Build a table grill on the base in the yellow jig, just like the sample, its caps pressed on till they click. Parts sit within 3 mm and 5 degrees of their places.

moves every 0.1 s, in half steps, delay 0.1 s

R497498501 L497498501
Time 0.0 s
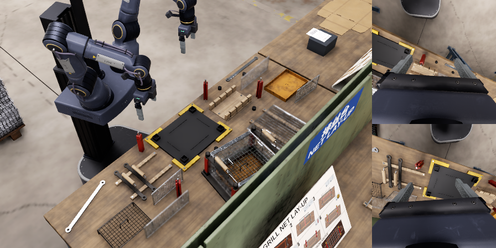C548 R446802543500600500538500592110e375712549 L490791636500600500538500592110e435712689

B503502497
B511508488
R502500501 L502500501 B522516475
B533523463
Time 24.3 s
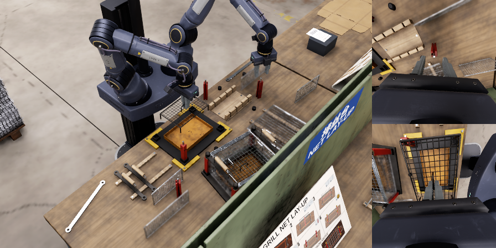C548 R488809551500600499427500568004e421715553 L576819613500600500595500532044e527719659

R505602515
R498594506
R497582501501502498500
R498552499
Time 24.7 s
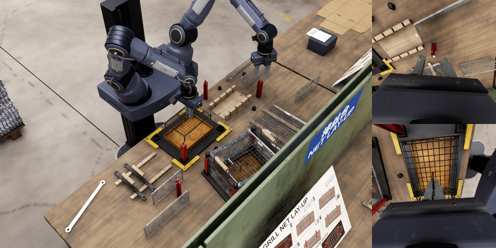C548 R490828554500600499427500568004e431719549 L576819613500600500595500532044e527719659

R498528499500502500500
R498508499
R497502501500502500500
hold
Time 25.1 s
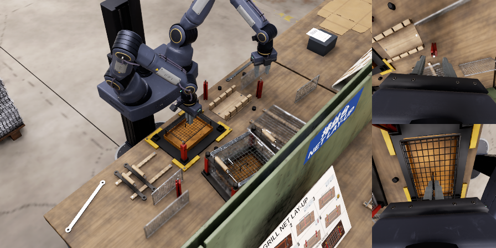C548 R490836554500600500427500569004e436721547 L576819613500600500595500532044e527719659

hold
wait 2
R496498498
L496498500
hold
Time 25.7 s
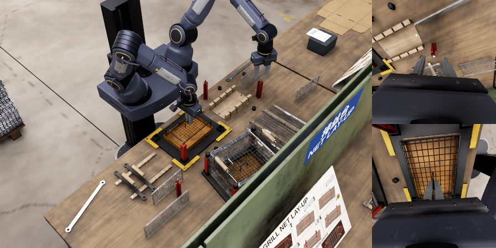C548 R490836554500600500428500569004e436721547 L576819613500600500595500532044e527719659

L498498499
hold
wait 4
R498500499
R498502499
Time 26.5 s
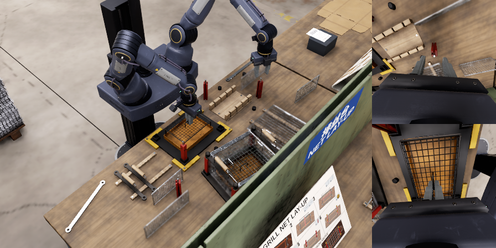C548 R490836554500600500428500569004e436721547 L576819613500600500595500532044e527719659

R499506497
R498510499
R498514499
R497516501
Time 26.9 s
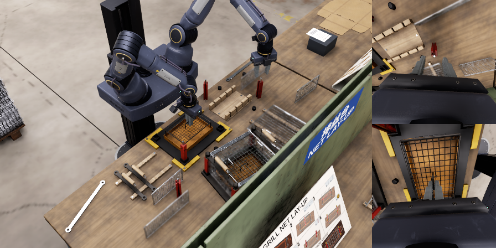C548 R490839553500600500428500569004e437722546 L576819613500600500595500532044e527719659

R497518501
R497518501
R498512499
R500506500
